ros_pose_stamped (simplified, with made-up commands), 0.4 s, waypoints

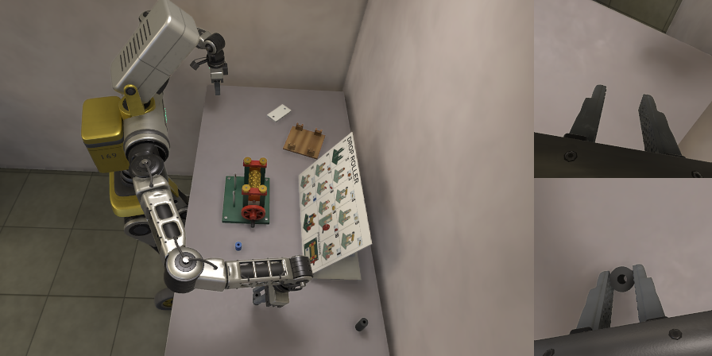R 292 -532 94, -47 9 -88, 16 99 2, 22. L 319 321 152, 0 0 -100, 9 100 0, 36. Base. Camera 167 -875 1166, 19 56 -80, 97 -24 6
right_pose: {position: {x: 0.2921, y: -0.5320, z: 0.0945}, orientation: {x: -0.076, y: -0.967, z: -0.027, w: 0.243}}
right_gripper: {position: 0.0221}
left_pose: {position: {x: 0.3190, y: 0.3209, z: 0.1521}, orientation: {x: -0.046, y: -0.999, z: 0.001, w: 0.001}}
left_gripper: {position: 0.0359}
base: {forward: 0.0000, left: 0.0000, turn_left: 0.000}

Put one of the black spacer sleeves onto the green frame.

right_pose: {position: {x: 0.2886, y: -0.4579, z: 0.1456}, orientation: {x: 0.125, y: -0.975, z: -0.006, w: 0.184}}
right_gripper: {position: 0.0000}
left_pose: {position: {x: 0.3186, y: 0.3209, z: 0.1518}, orientation: {x: -0.046, y: -0.999, z: 0.002, w: 0.001}}
